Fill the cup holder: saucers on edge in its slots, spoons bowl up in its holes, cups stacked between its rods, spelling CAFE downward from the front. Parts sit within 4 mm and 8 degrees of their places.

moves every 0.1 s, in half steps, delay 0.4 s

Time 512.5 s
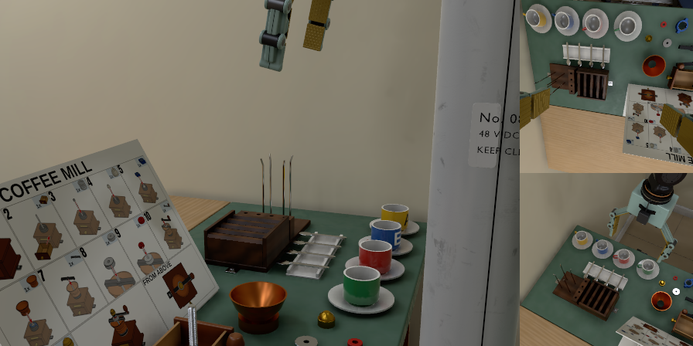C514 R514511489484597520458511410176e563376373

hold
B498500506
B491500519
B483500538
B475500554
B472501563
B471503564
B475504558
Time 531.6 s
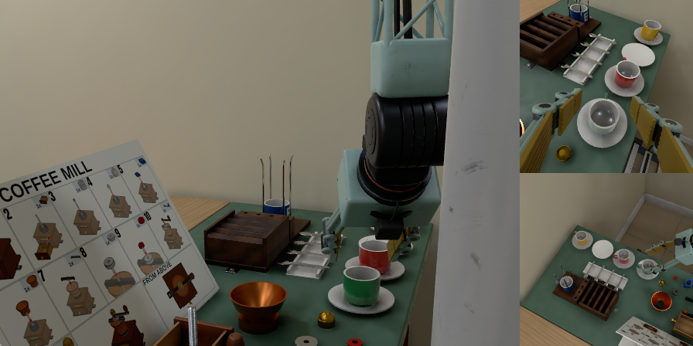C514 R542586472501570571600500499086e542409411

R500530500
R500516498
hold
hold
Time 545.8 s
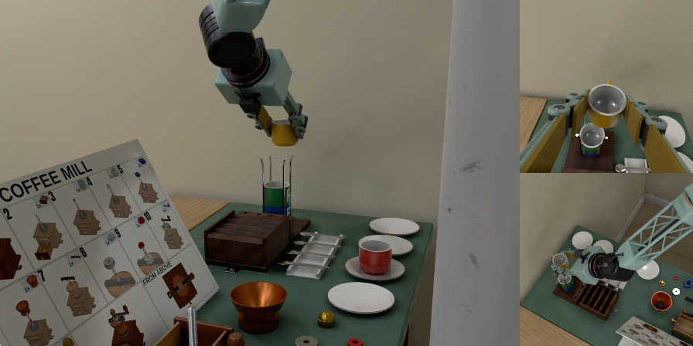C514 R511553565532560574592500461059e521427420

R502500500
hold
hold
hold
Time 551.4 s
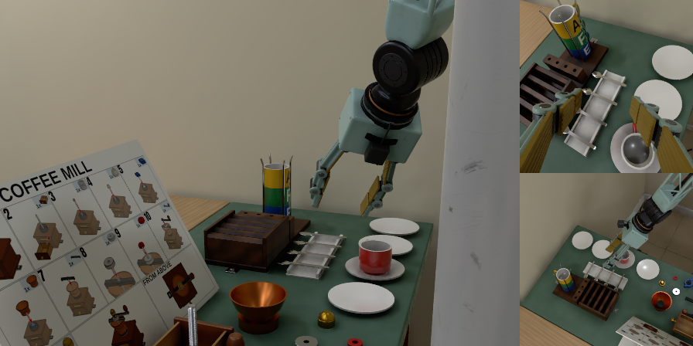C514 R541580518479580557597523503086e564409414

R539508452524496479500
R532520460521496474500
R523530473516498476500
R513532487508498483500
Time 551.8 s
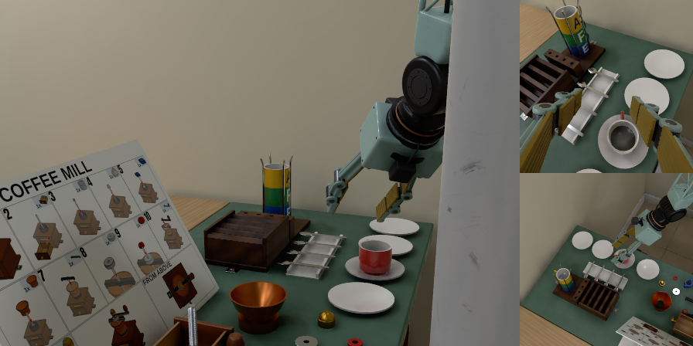C514 R549580509479571567598518511086e568408414

R504522496503500490500
hold
R498504500
hold
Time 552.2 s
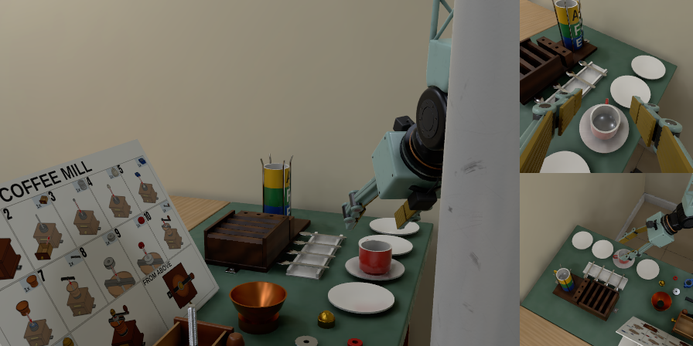C514 R554585502488565575599502515086e566413419

hold
hold
R500522500500500500490
R500544500
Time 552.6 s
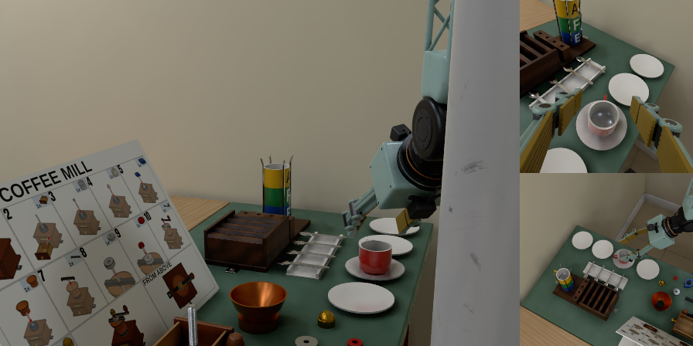C514 R554586502489565575599500514086e565414420

R500558502
R500552500
R500540500
R500530500
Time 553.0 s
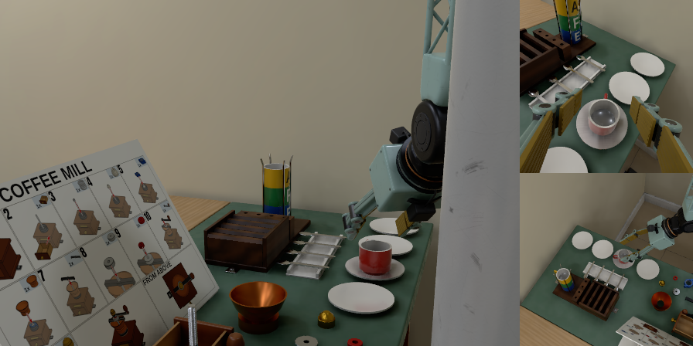C514 R554590502489566575599500514084e565418423

R500516500
hold
hold
R500498498498500500476
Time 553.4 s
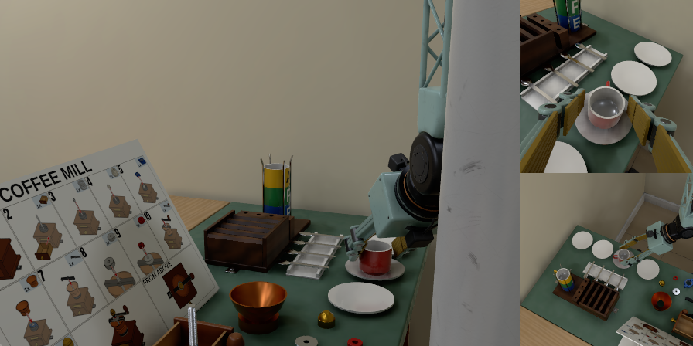C514 R554599503489565575599500514076e564426430

hold
R500500500500500500500
hold
hold
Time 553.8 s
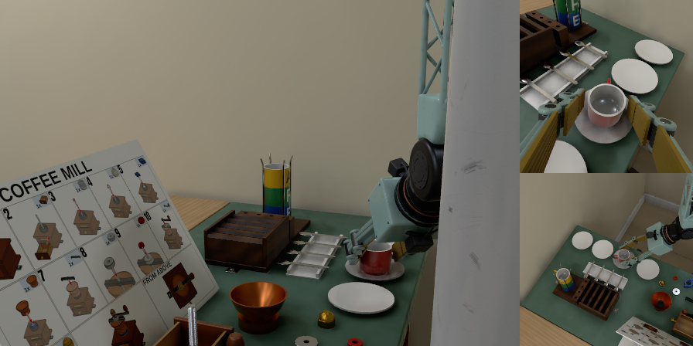C514 R554600502489566575599500514076e564427431

hold
R500500500500500500492
hold
hold
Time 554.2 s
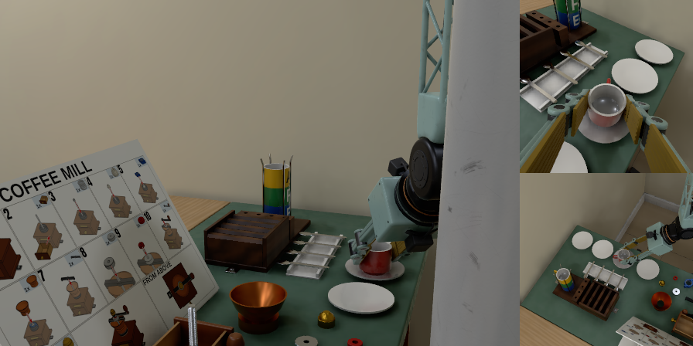C514 R554600502489566575599500514059e564427431

R498462502502500504500
R493422509501502510500
R482400522496502519500
R470408541489502525500
R462428556483502526500
R456438559478502522500
R456448561477504514500
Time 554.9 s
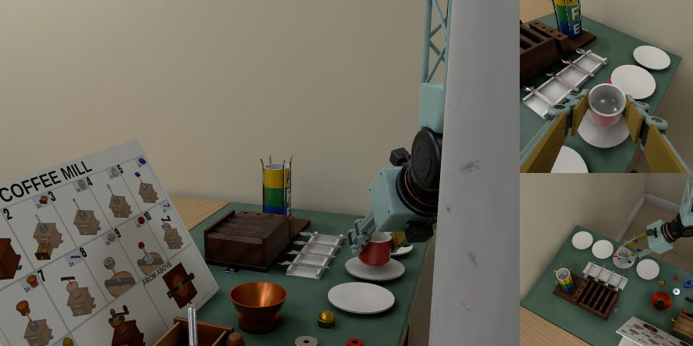C514 R553590503487564575599505513059e566416422

R462454556481506506500
R463456552484508502500
R465460550488508499500
R469462545491510495500
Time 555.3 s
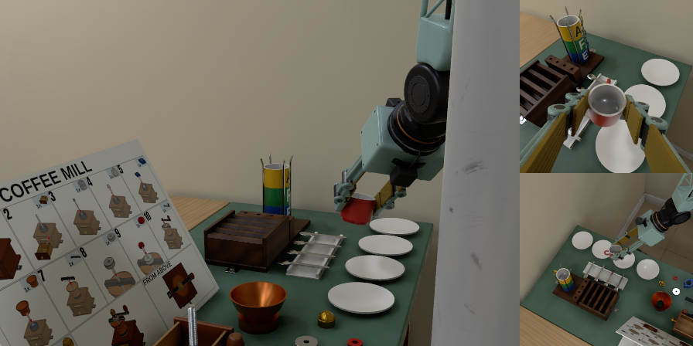C514 R545576515478571567597522508059e566406411

R472464543495512490500
R470466541497512490500
R474468537497510490500
R483474530499508494500
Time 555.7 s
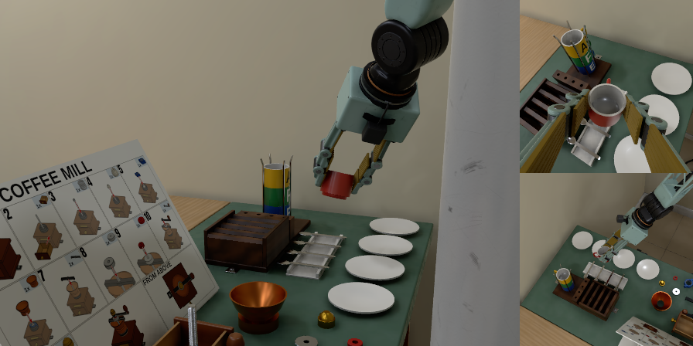C514 R538567525481579559597523500059e560404408

R488482521502506496500
R492484521504506496500
R492486521506506495500
R490490515503508494500
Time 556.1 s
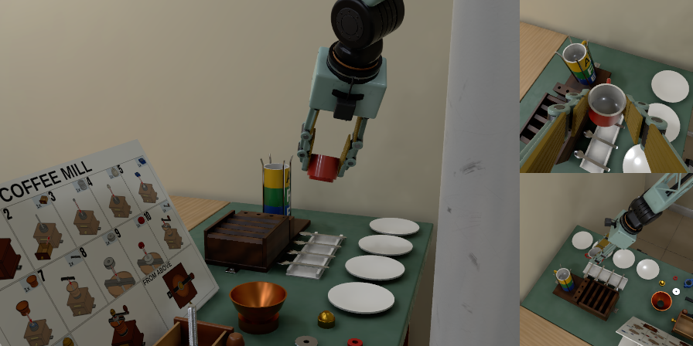C514 R532562532491582556598516492059e553404407

R490486519503506494500
R488488517503506494500
R489492513499506494500
R488486517502506496500
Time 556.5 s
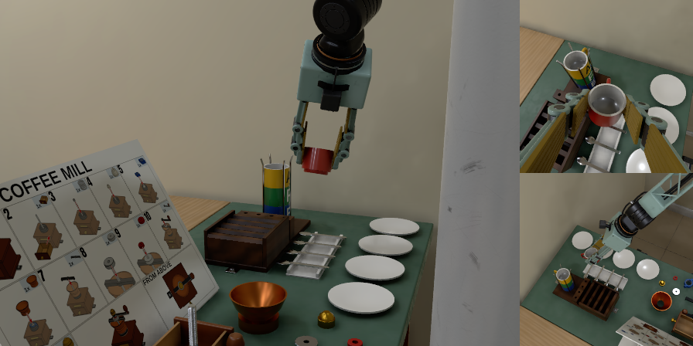C514 R530559537495581558598514489059e550405407

R490490515502506496500
R483486528505508493500
R463476552511516487500
R445472574516522482500
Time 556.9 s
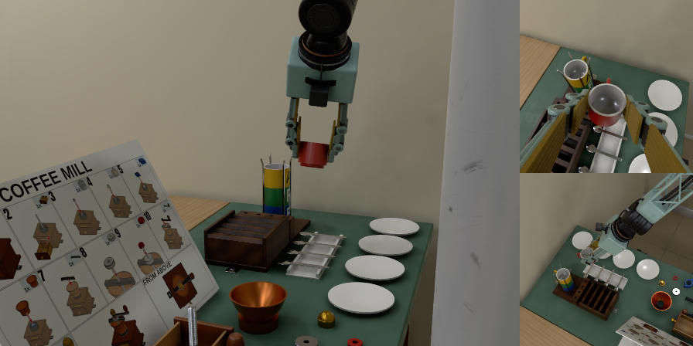C514 R527557539501581559598510484059e547406408

R433476591522524484500
R435488593527520487500
R448508576525514489500
R465520552521508492500
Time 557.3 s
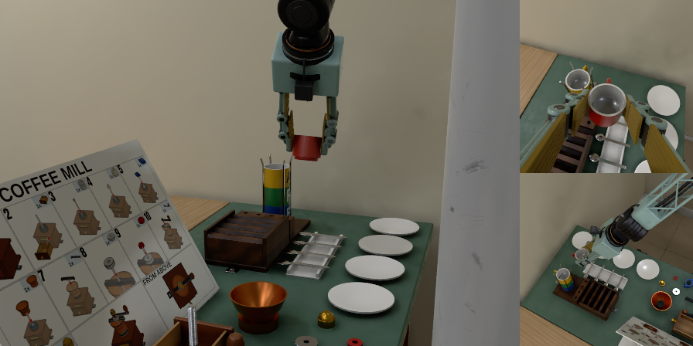C514 R522553547510579561597505477059e538411411

R483520526516504494500
R493516509508502497500
hold
R502504498
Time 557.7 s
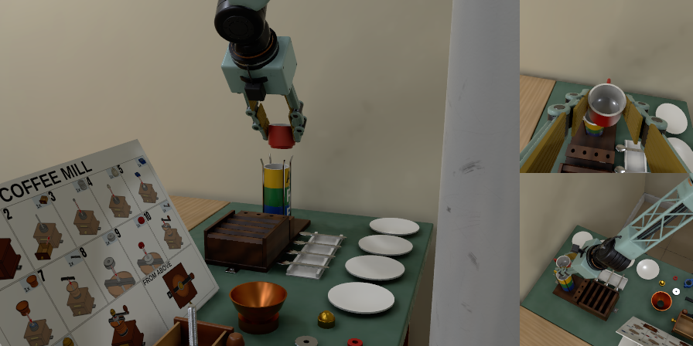C514 R511553563526569567593500464059e525425420

hold
hold
R500514500
R500530500
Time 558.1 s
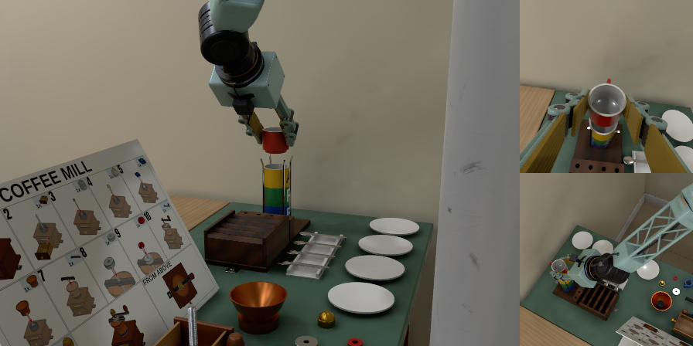C514 R509555565528565570593500463059e523427421

R500538502500500498500
R500536502
R500528500
R500524500
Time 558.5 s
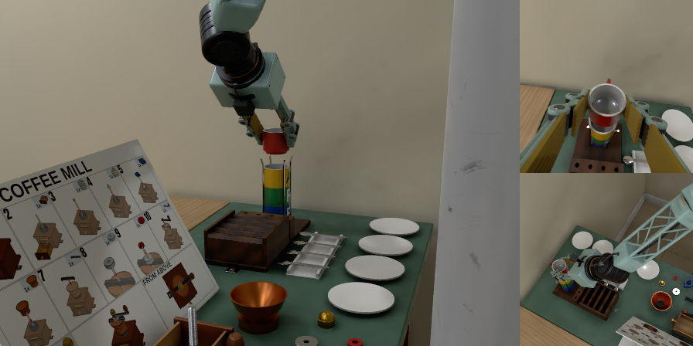C514 R509557565528566570593500463059e522428422

R500514500
R500506500
hold
hold
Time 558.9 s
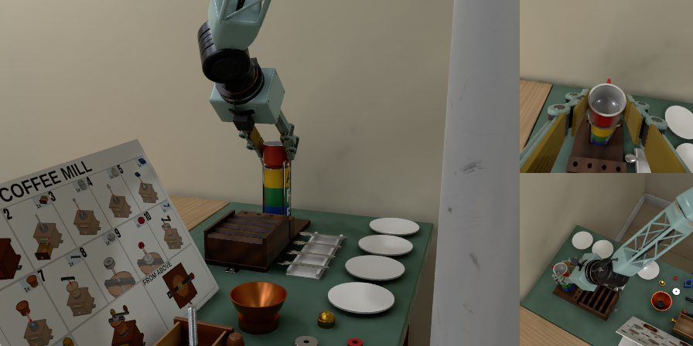C514 R509564566528566570593499463059e521432425

R500502500500500500517
hold
hold
hold
hold
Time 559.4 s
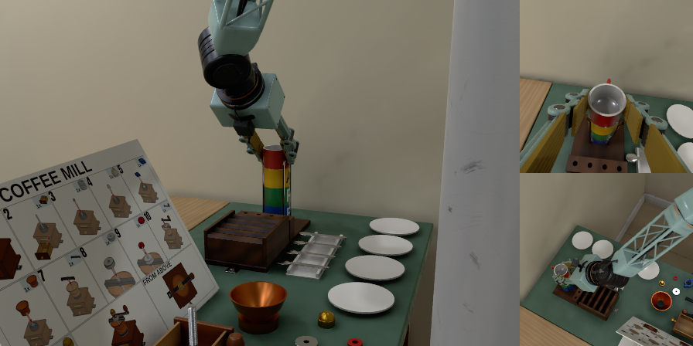C514 R509566566528566570593500463059e521432425

hold
R492494479495496494500
R476484440486488483500
R466476409481482476460
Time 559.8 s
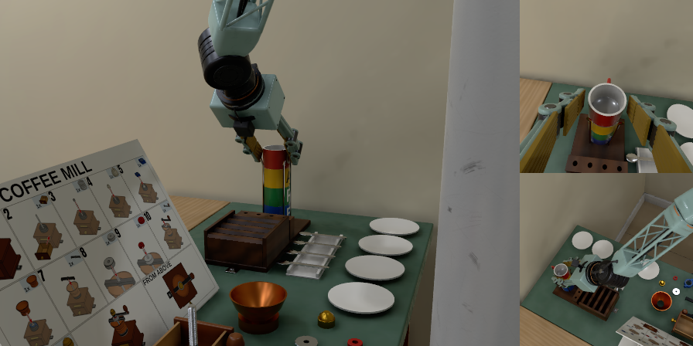C514 R509566566528566570593500463076e521433425

R468478403477480472460
R492490418475482470460
R520502442473486471500
R548512459471488471460
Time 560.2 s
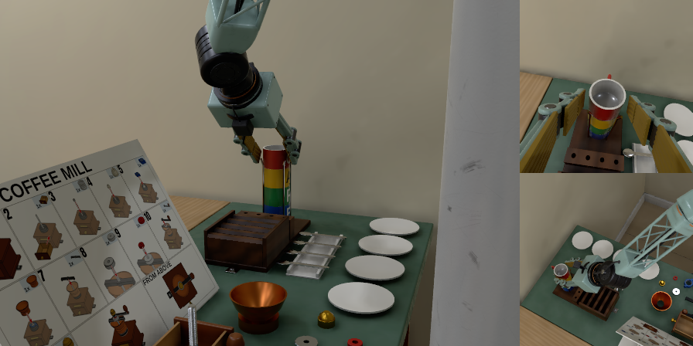C514 R506564558529567568595491469076e519427419

R565516469467490473471
R568516473467490475500
R564518477465488475500
R556522482465488477500
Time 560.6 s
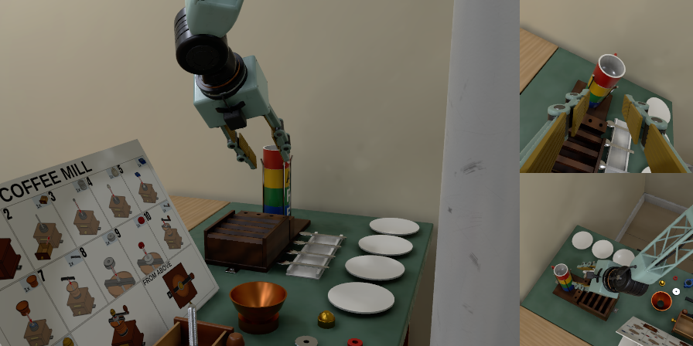C514 R506562543534571562594468485044e518422414

R551524487466488479500
R543526491466484483500
R534526496464482486500
R530526503465482488500
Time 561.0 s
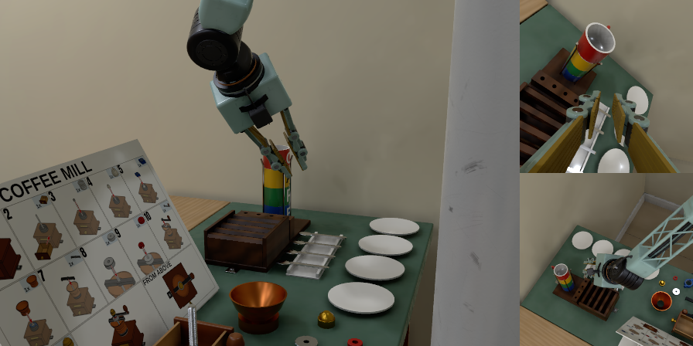C514 R519566537542577549587451503023e522423417

R523528506465480492500
R517530508465480496500
R515528510468478497500
R512530515468476499500
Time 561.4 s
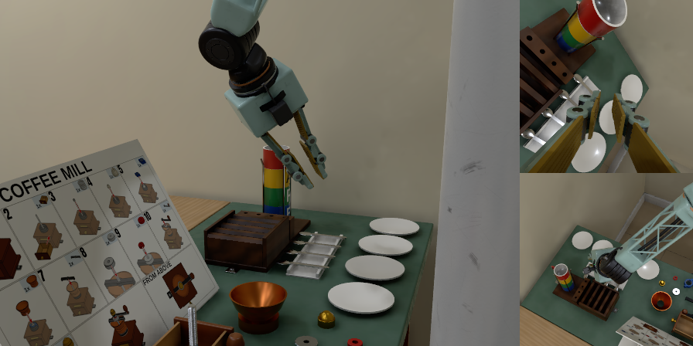C514 R528571536546582535579444526023e525428423

R508530515468474503500
R506528516471474507500
R506528517473472509500
R504528518473472511500
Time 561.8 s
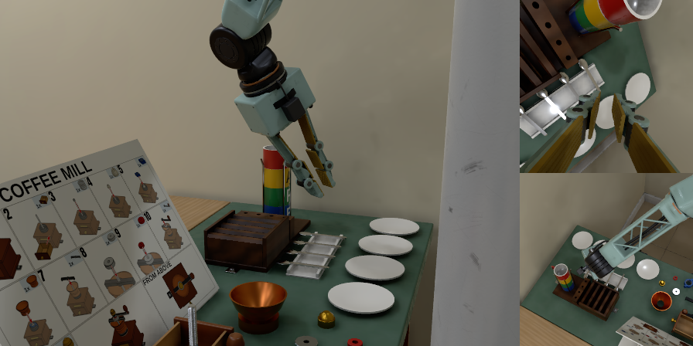C514 R531577537545587521571451551023e528436430

R504530518473472513500
R504530516475472515500
R504530516478470516500
R505534514480472518500
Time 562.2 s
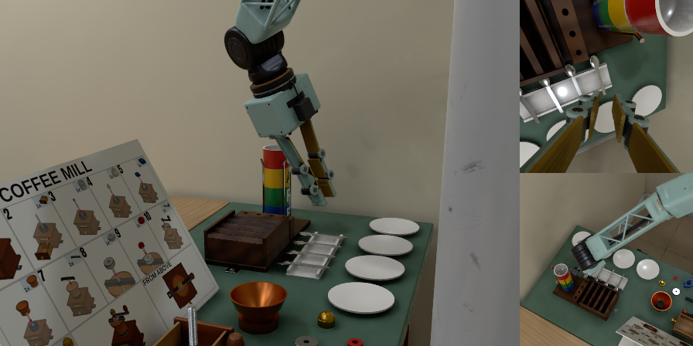C514 R532583541538592510560468573023e532445438

R503538512482474518500
R503536506487480513500
R500530504491486509500
R500518500
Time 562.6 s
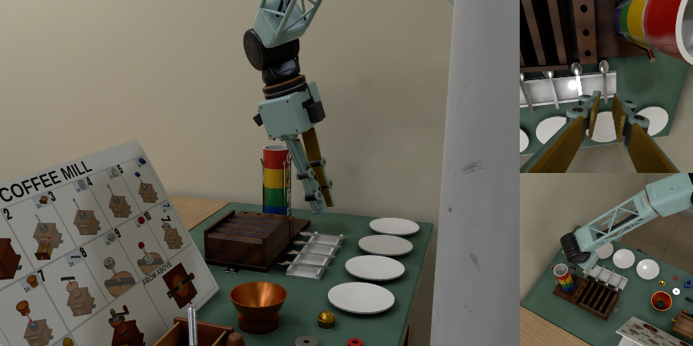C514 R533589544528596499546488588023e537454445

R500508502498498504500
R500500500500500502500
hold
hold
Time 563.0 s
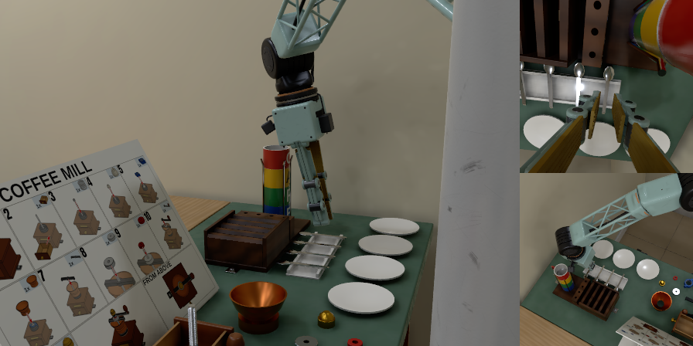C514 R533595545521598493534500594023e540461448

R502518500
R502536500
R500540500
R500526498
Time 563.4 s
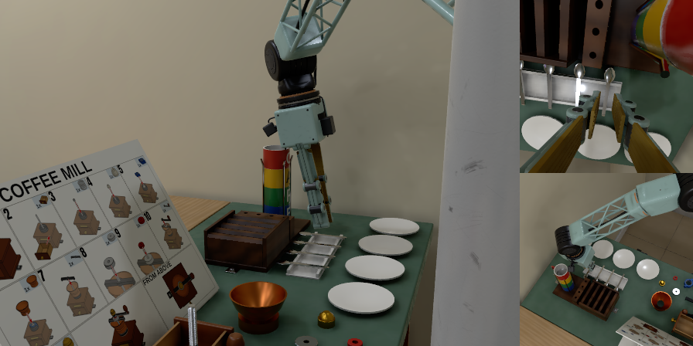C514 R533596545520598493534500594023e540461449

R500510500
R500504500
hold
R500500500502500500477
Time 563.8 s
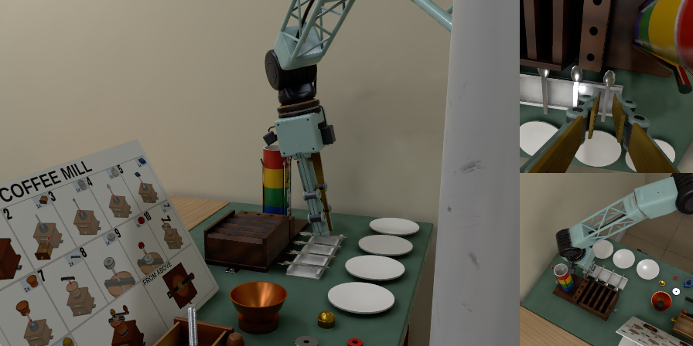C514 R534602545520598492534500594023e540464450

hold
hold
hold
hold
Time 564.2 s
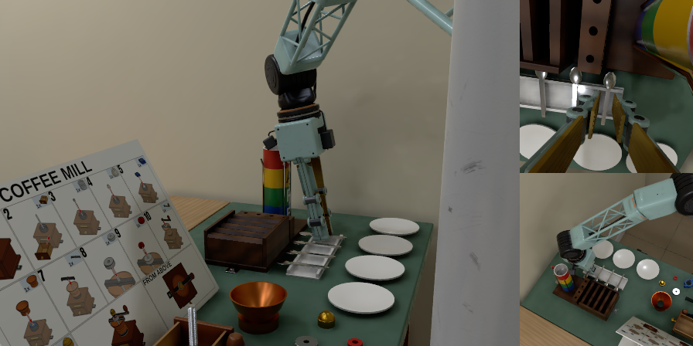C514 R534603545520598493534500594023e540464450

hold
hold
hold
R504470498512502499500
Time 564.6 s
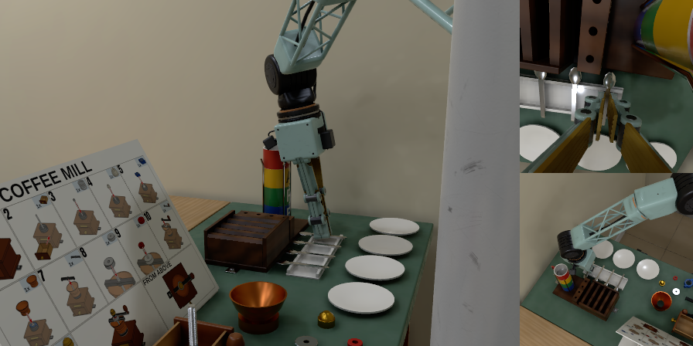C514 R534603545520598493534499594006e540464450

R508442495526502497500
R503430492536500498500
R495448492538498500500
R489466493537498504500
R485468491537496508500
R485472491536496516500
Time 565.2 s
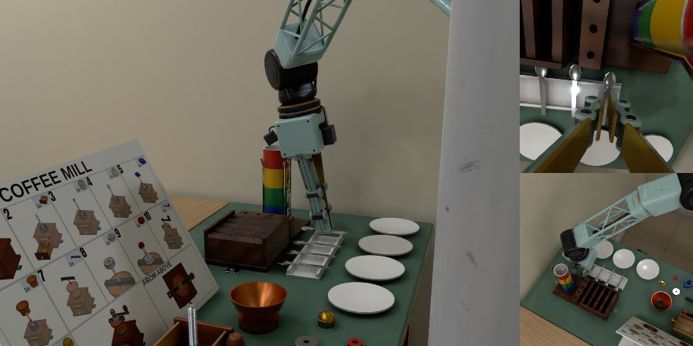C514 R535596545521598504535488593006e540448442

R483474492532494521500
R485476493527494527500
R483480494523494532500
R481482496522494534500
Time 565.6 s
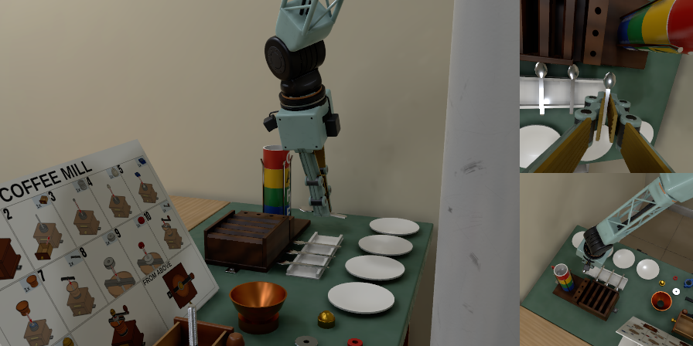C514 R532589543517594531534465587006e541430430

R482484498520494534500
R480486498516494537500
R475494493514494539500
R470492501512492541500
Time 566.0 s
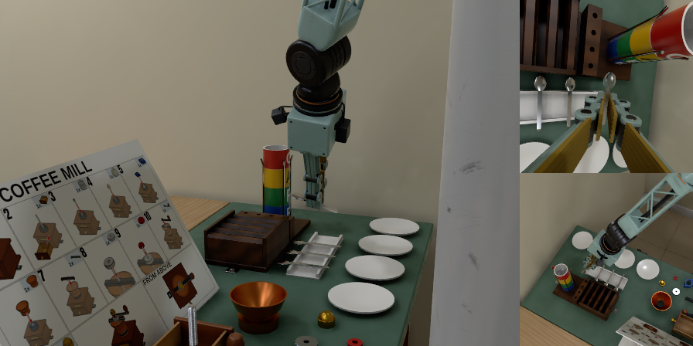C514 R529584542499587550539455580006e548421424

R470494503510492541500
R469494509506490542500
R469494511506488542500
R467494515504486542500
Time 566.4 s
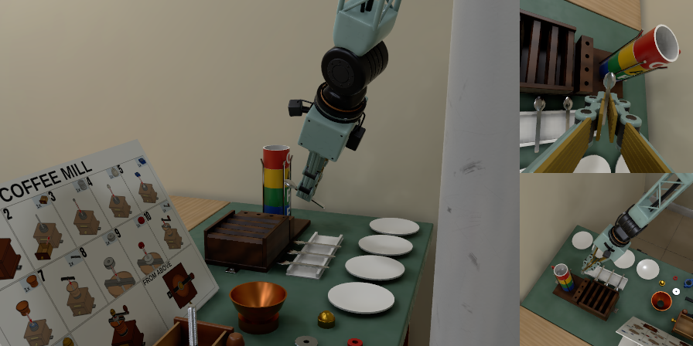C514 R524580542477578559547456576006e555420424

R466494518504486542500
R462496520502486542500
R460496524502484540500
R462498524502482540500
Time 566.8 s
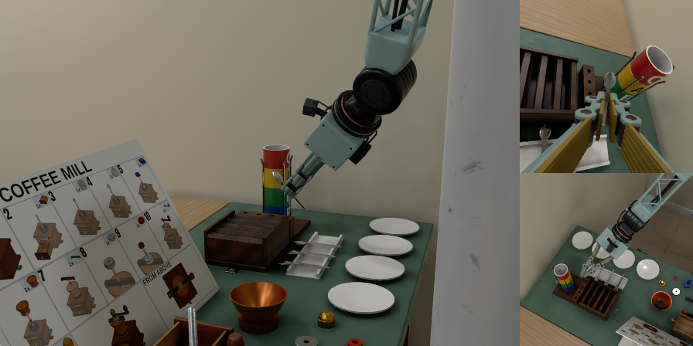C514 R516578543454565560554467577006e562425429

R462498524502480540500
R462500524502480540500
R464502522502480538500
R470510519502480534500
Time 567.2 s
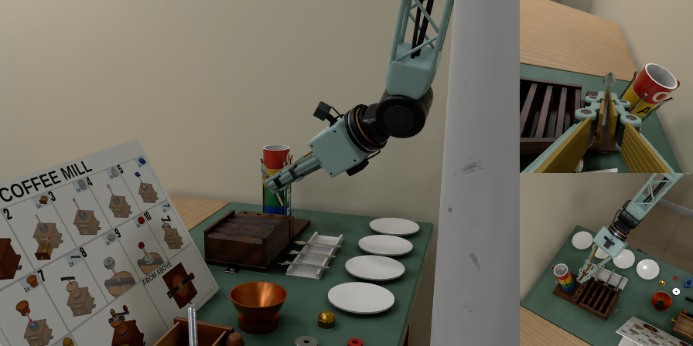C514 R508577546433551555553481582006e568436438

R478520516501482530500
R487526513500486522500
R497522508501494514500
R503514506
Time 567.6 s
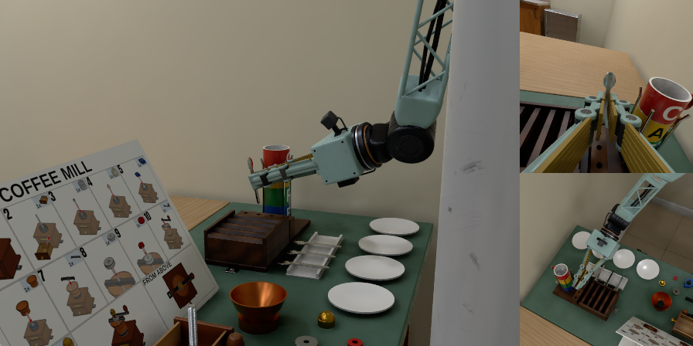C514 R500577550416532544544494589006e572453449

R502506504500502502500
hold
hold
hold
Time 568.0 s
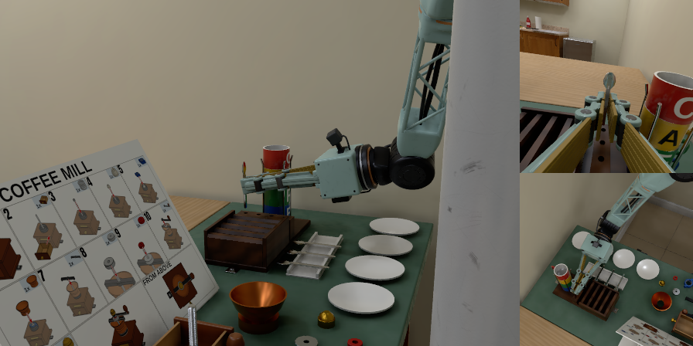C514 R497581551409521536537500593006e574465454

hold
R502506500
R502514502502500500500
R502520502
R500522500
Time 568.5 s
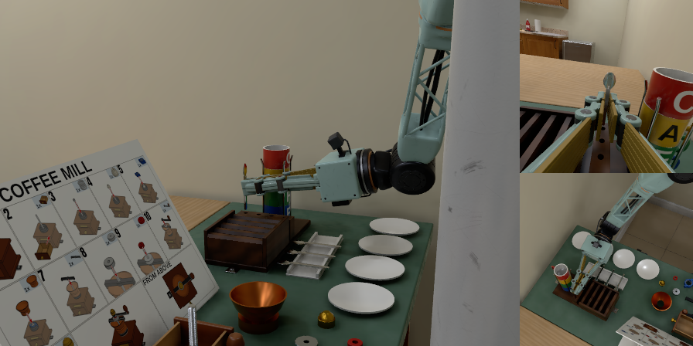C514 R497581551409521536537500593006e574466454

R500526500
R500530500
R500532500
R500530500
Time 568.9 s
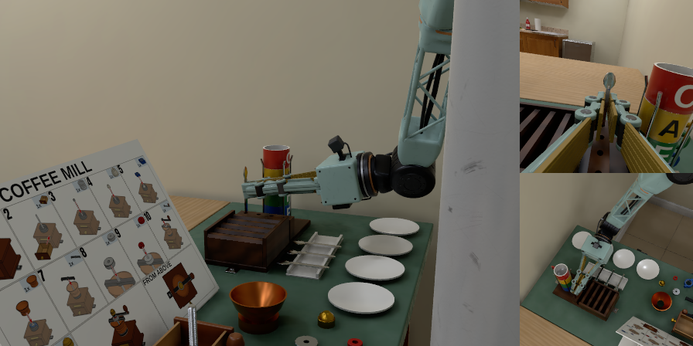C514 R497584551409521536537500593006e574469456

R500520500
hold
hold
hold
